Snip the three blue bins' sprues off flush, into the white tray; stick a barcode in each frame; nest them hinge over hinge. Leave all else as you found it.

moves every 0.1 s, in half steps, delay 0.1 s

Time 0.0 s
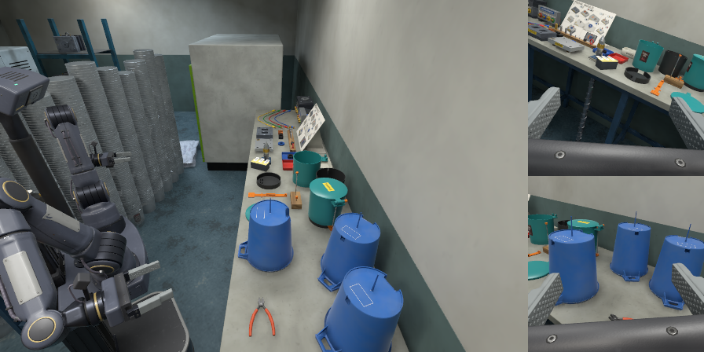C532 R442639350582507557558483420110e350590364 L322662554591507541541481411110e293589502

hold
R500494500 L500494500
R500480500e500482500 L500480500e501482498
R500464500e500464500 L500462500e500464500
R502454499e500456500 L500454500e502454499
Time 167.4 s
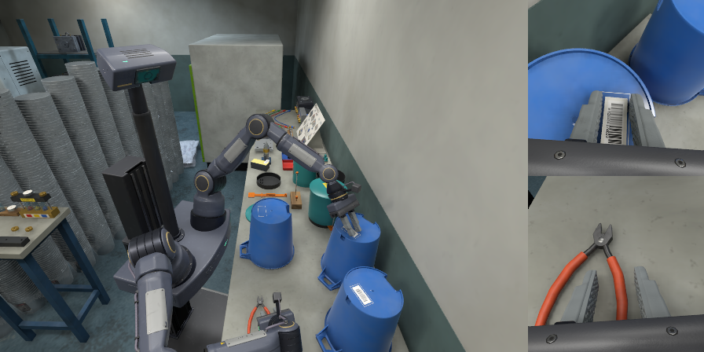C532 R507721374478569569596501529036e447668308 L586665415541573446420500440027e498590482

L499484502
L499484502
L498488501
L498494501
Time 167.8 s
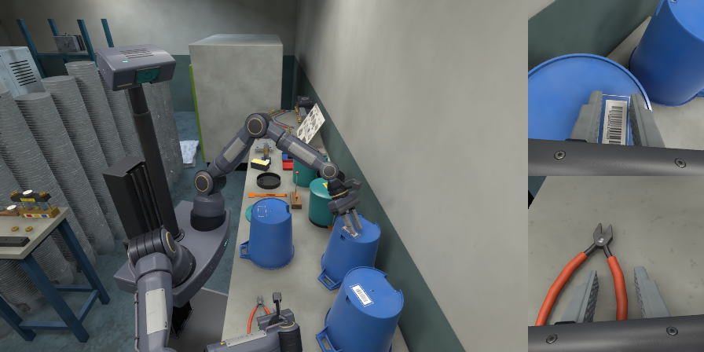C532 R507721374478569569596501529036e447668308 L586662415541573446420500440027e497589482

hold
hold
L496498501498500501473
hold
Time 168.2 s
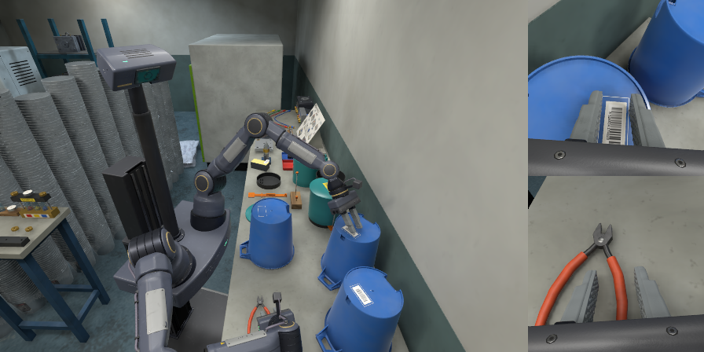C532 R507721374478569569596501529036e447668308 L586661415540573445420500440027e497589482

L499498502500500500500
hold
hold
hold
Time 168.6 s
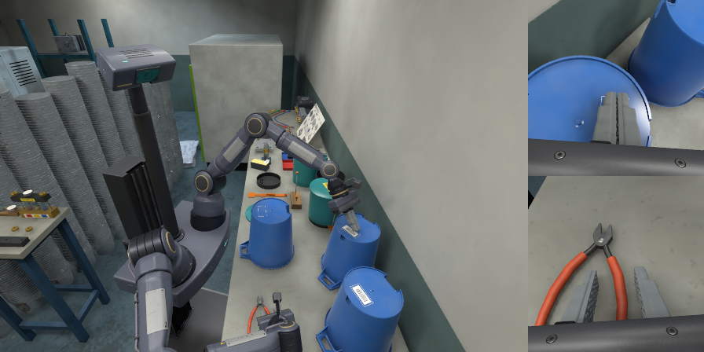C532 R507721374478569569596501529036e447668308 L586661415540573445420500440000e497589482

L498500501
L500506500
L499510498
L500512500
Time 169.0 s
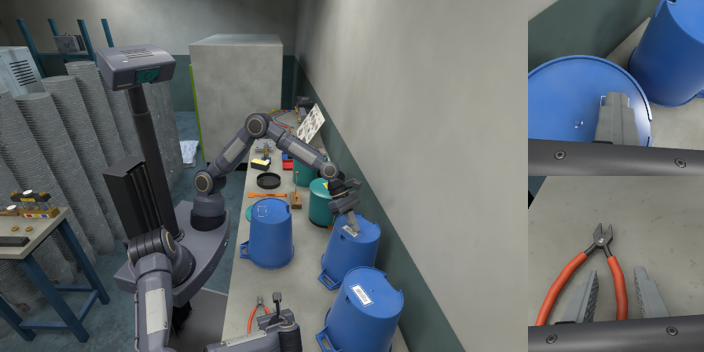C532 R507721374478569569596501529036e447668308 L586662415540573445420499440000e498589482

L499512502
L499512502
L499510502
L498508501
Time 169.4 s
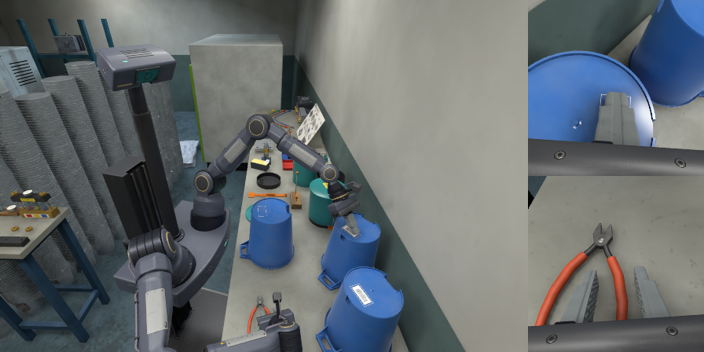C532 R507720374478569569596501529036e447668308 L586665415541573445420500440000e499590482

L499504502
L497496503
L495488506
L489484512
